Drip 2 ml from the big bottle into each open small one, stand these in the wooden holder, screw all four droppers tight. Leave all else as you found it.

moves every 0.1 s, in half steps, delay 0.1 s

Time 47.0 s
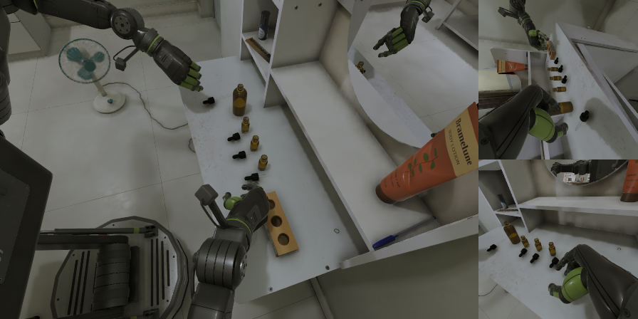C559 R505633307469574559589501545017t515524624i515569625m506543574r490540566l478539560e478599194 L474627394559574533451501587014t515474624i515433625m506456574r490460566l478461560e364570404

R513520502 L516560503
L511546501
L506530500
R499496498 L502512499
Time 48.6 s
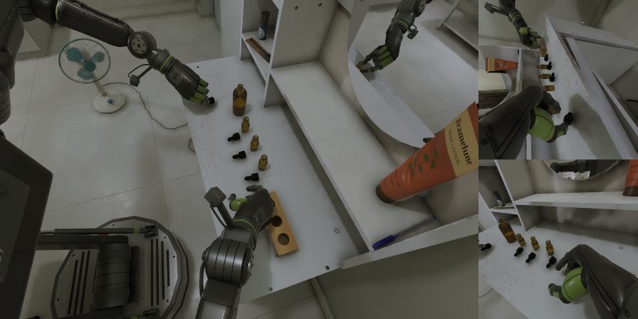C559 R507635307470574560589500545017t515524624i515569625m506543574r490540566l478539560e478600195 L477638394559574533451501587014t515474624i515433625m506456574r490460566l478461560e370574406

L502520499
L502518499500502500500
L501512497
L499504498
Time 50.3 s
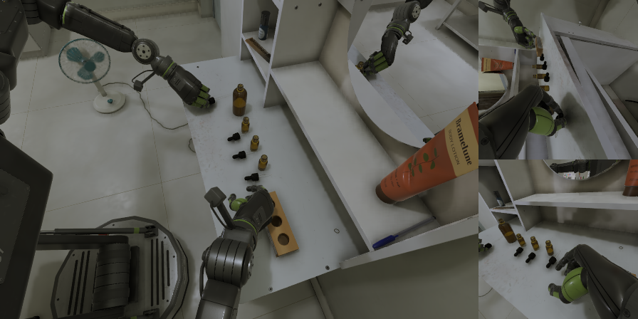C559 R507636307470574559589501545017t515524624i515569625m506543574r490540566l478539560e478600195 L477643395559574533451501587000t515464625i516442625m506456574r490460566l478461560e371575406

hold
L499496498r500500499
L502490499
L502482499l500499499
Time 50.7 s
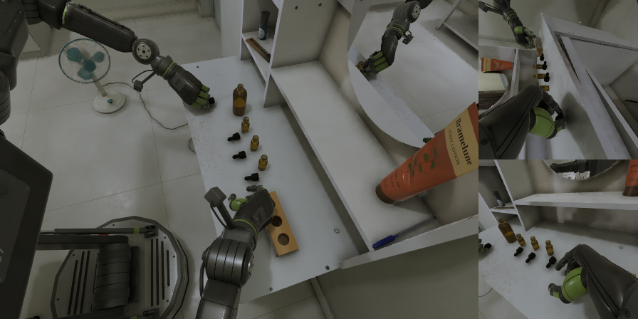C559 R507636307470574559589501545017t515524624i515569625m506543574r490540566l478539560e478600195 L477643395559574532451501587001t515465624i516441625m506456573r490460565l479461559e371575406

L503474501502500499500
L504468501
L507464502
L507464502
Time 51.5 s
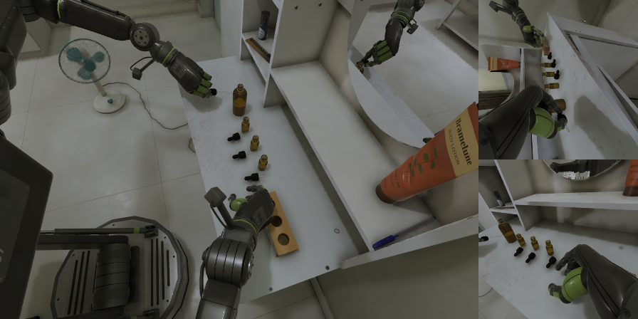C559 R507636307470574559589501545017t515524624i515569625m506543574r490540566l478539560e478600195 L480633396559573533451500587001t515465624i516441625m506456573r490460565l479460558e370574406

hold
hold
Lt500498500i500502500
Lt500493498i501507498m500500498r500500499l500500499
Lt501488496i502511496m500500497r500500497l500500498
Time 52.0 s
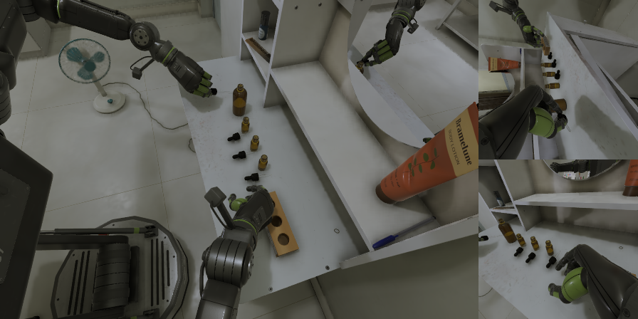C559 R507636307470574559589501545017t515524624i515569625m506543574r490540566l478539560e478600195 L480632396559573533451500587000t515464624i516441625m506456572r490460564l479460558e370574406

L499494498498500501500t501488496i502512496m500500497
L504474499494494502500m500500497r500500497l501499498
L509452497489488506500t500495498i500505498m500500497r500500497l501499498
L516432497480480511500t500498500i500501500m500500497l500499498
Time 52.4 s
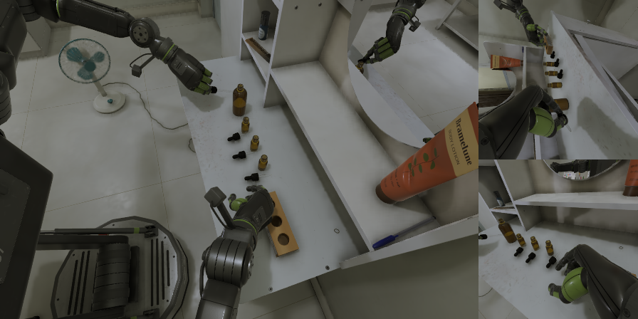C559 R507636308470574559589501545017t515524624i515569625m506543574r490540566l478539560e478600195 L481629396558575533449502586000t515461623i517445624m506456568r490460561l479460555e370574406

L525420498473472513500m500500497r500499498l500500498
L530422502467466515500l500500498
L534428506463464517500t501495499i501505499
L535432509462462517500r499499499
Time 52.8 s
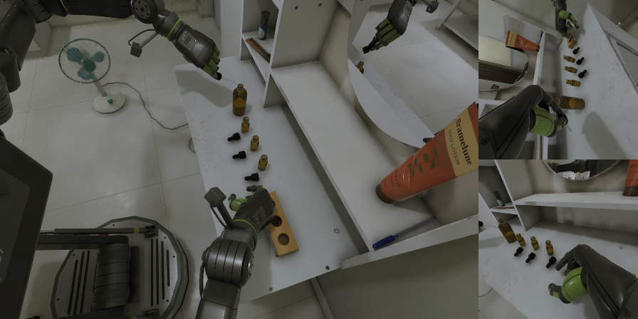C559 R507636307470574559589500545017t515524624i515569625m506543574r490540566l478539560e478600195 L487612396540588524428515568000t515462624i516443625m507456565r490459559l479459552e377577407

L535432509462462517500
L532432508464464519500
L532432508464464519500e563502500
L532434508463462517500e563494498
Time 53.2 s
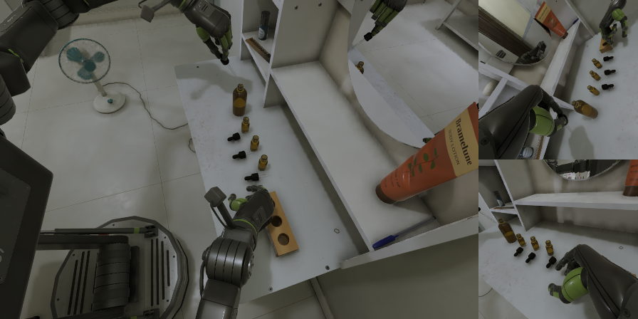C559 R507636308470574559589501545017t515524624i515569625m506543574r490540566l478539560e478600195 L493600398525597508412519544000t516462624i517444625m507456565r490458558l478459552e388579408

L532434506463462517500t500495498i501506498e561492494
L530442500465464516500e561490492
L528450495467466515500
L521466480473472513500
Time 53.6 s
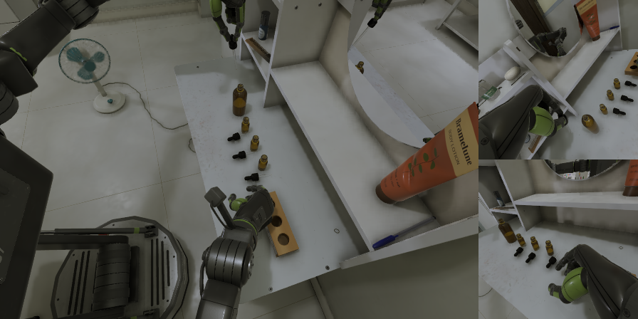C559 R507635307470574559589500545017t515524624i515569625m506543574r490540566l478539560e478599195 L499587398514598485402516513000t515462624i517444625m507456565r490458558l478459552e401578406

L516482465477476512500
L514492459478476510500
L512496462480480509500
L508504474487486506500
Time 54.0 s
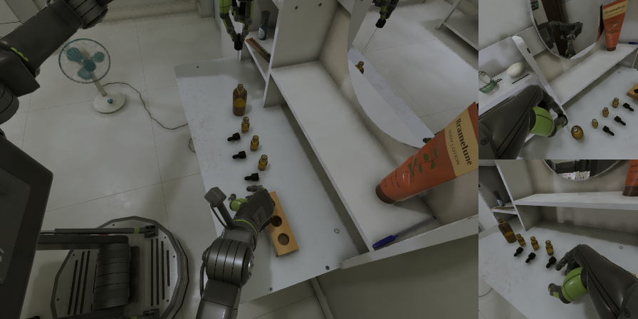C559 R507636307470574559589501545017t515524624i515569625m506543574r490540566l478539560e478599195 L503584390509594467401506491000t515462624i517444625m507456565r490458558l478459552e409576404

L504512486494494502500
L498510494498498501500
hold
L499496496500500500500
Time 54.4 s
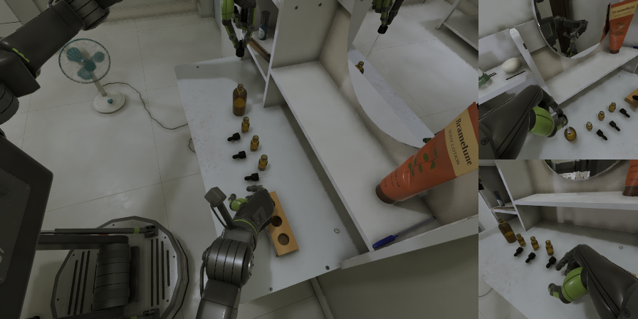C559 R507635307470574559589501545017t515524624i515569625m506543574r490540566l478539560e478599195 L504586388508593465401504487000t515462624i517444625m507456565r490458558l478459552e408577404

L499496496
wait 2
L502502499502500499500
L507506502503500497500
L507510502
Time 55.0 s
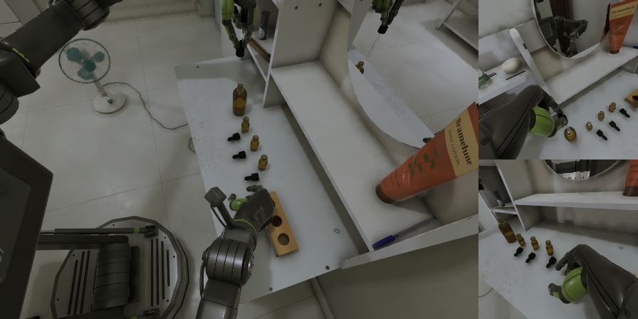C559 R507635307470574559589501545017t515524624i515569625m506543574r490540566l478539560e478599195 L504586388509593465401504487000t515462624i517444625m507456565r490458558l478459552e409577404

L504514501504500499500
L502518499
L499518498
L497514497
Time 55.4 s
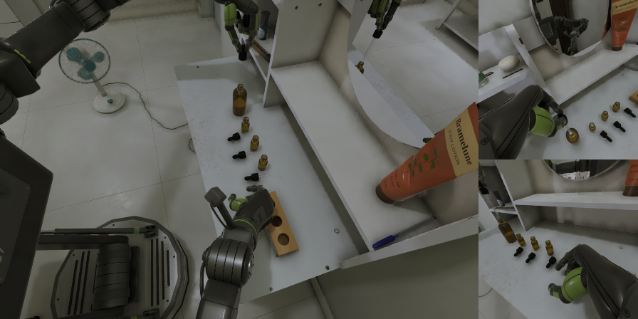C559 R507636307470574559589501545017t515524624i515569625m506543574r490540566l478539560e478599195 L506590389510594467401506488000t515462624i517444625m507456565r490458558l478459552e408578404

L497508497
L499504498
L499500498
hold
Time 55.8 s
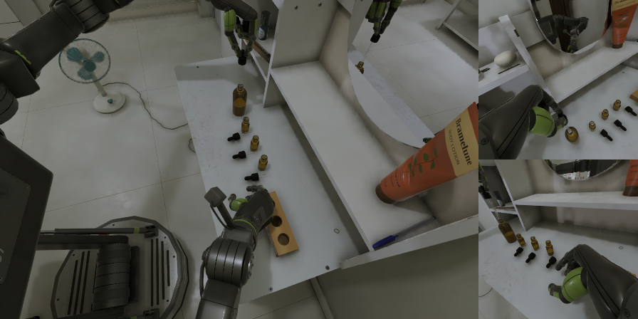C559 R507636307470574559589501545017t515524624i515569625m506543574r490540566l478539560e478599195 L506593389510594467401506488000t515462624i517444625m507456565r490458558l478459552e408579405

hold
L497514497t501495499i500505498
L497534497
L499556498
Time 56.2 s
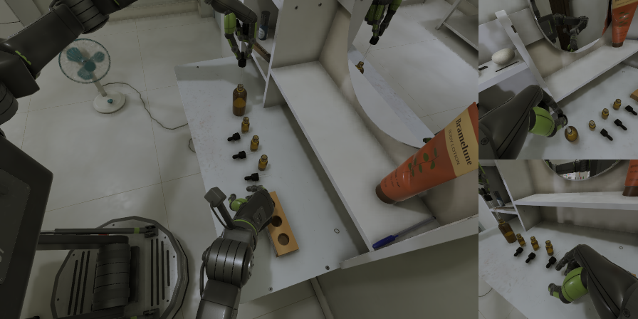C559 R507636307470574560589501545017t515524624i515569625m506543574r490540566l478539560e478599195 L506596389510594467401506488000t516462624i516445625m507456565r490458558l478459552e406580405

L499568498
L499562498
L499542496
L497520497
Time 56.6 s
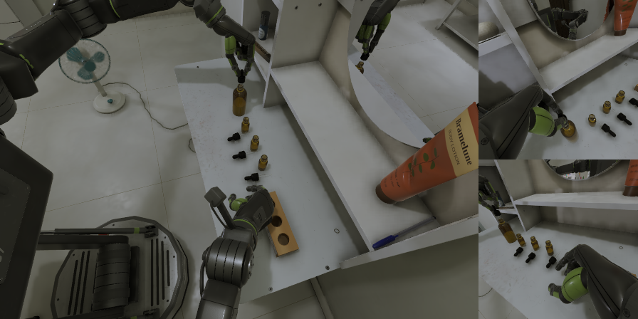C559 R507636308470574559589501545017t515524624i515569625m506543574r490540566l478539560e478599195 L506610389510594467401506488000t516462624i516444625m507456565r490458558l478459552e404584405

L497504499
hold
hold
Lt501496499i501504499
Lt500499500i500501500
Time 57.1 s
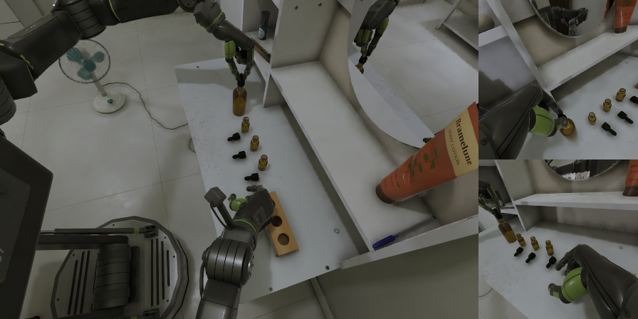C559 R507636307470574559589501545017t515524624i515569625m506543574r490540566l478539560e478599195 L506611389510594467401506488000t516462624i516444625m507456565r490458558l478459552e403584405

Li500499500m500500509r500502508l500502507
Lm500501508r500501507
Ll500501504
hold
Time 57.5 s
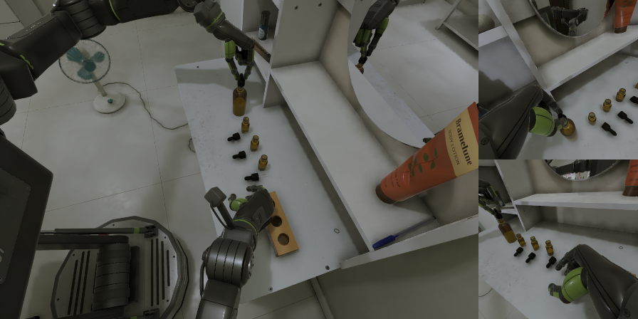C559 R507636307470574559589501545017t515524624i515569625m506543574r490540566l478539560e478599195 L506611389510594467401506488000t516463625i516442625m507457572r490460564l478461558e403584405

L499494496e498494501
L499482496e504488501
L497466499
L497436499
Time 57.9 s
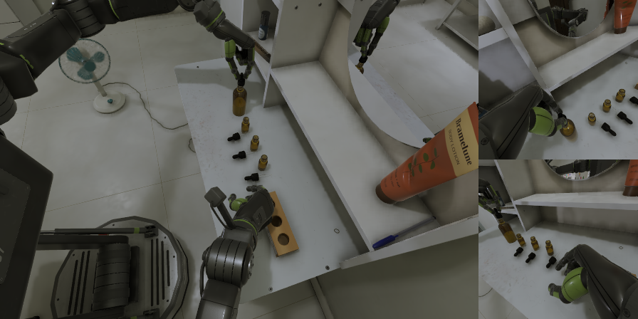C559 R507636307470574559589501545017t515524624i515569625m506543574r490540566l478539560e478600195 L506609389510594467401506488000t516463625i516442625m507457573r490459565l478461558e403583406

R499496498 L499408498
L501398496498500501500
L502404487
L511436456500502500500
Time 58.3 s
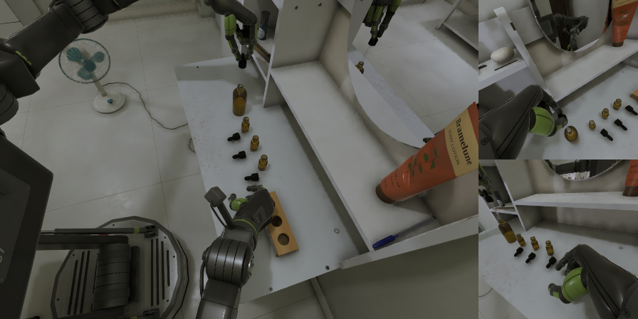C559 R507635307470574559589500545017t515524624i515569625m506543574r490540566l478539560e478599195 L506589388510593466401506487000t516463625i516442625m507457573r490459565l478461558e410577404

L520474428500506500500
L525502407500512500500
L528516402500518500500e539504485
L529524397499524498500e544504481
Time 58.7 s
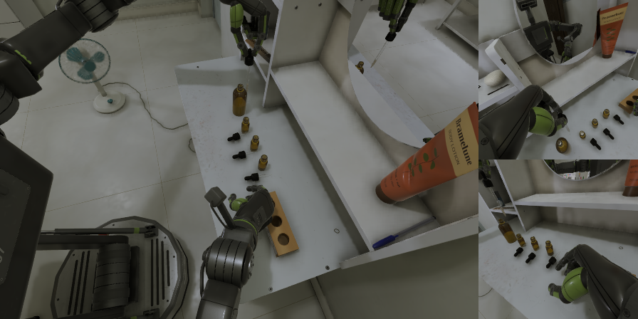C559 R507635307470574559589501545017t515524624i515569625m506543574r490540566l478539560e478599195 L511585372507594465400506494000t515463625i516442625m507457573r490459565l478461558e418577401

L527524400499526498500
L525526401500526500500
L528524402500526500500
L525528407500524500500
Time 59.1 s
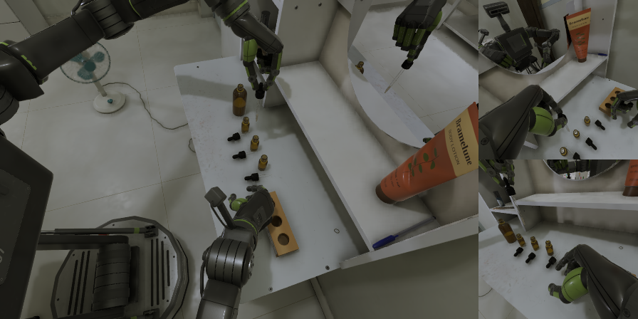C559 R507635307470574559589501545017t515524624i515569625m506543574r490540566l478539560e478599195 L517591351501593465401506513000t515463625i516442625m507457573r490459565l478461558e430580395

L520530417499520498500
L513530445499512498500
L506526473
L501514491
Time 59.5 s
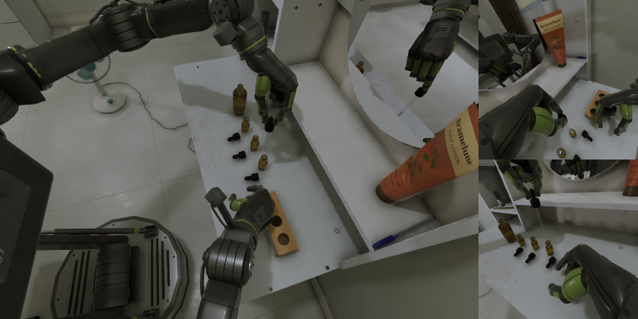C559 R507635307470574560589501545017t515524624i515569625m506543574r490540566l478539560e478599195 L521598336496594465404506526000t515463625i516442625m507457573r490459565l478461558e436583390

hold
hold
L497498499
hold
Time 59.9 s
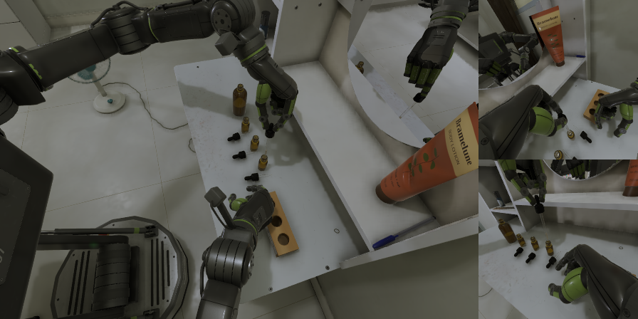C559 R507635307470574560589500545017t515524624i515569625m506543574r490540566l478539560e478599195 L521600335497593465404506526000t515463625i516442625m507457573r490459565l478461558e436583390

L500500500501500502500
L504504499502500506500
L503510497
L501514497501500502500
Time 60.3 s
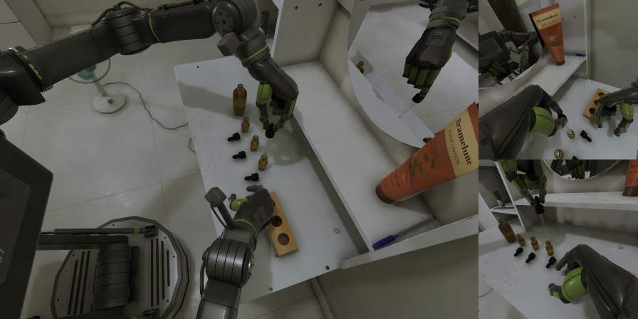C559 R507635307470574560589500545017t515524624i515569625m506543574r490540566l478539560e478599195 L522600335495594465403504526000t515463625i516442625m507457573r490459565l478461558e437583389

L498512501
L498508501
L497504499
hold
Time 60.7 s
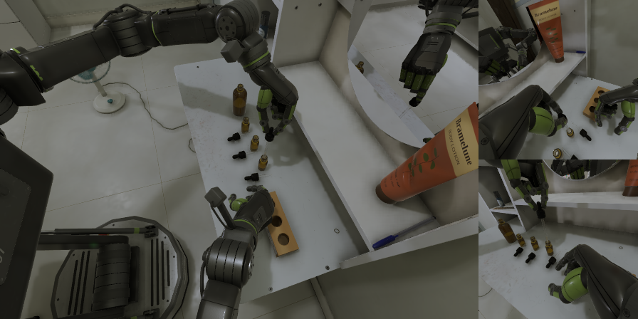C559 R507635307470574560589501545017t515524624i515569625m506543574r490540566l478539560e478599195 L522603335494594465403503526000t515463625i516442625m507457573r490459565l478461558e437585389

hold
hold
Lt500495498i501507498m500500499r500500499
Lt500490497i501511497m500500497r500500497l501499498
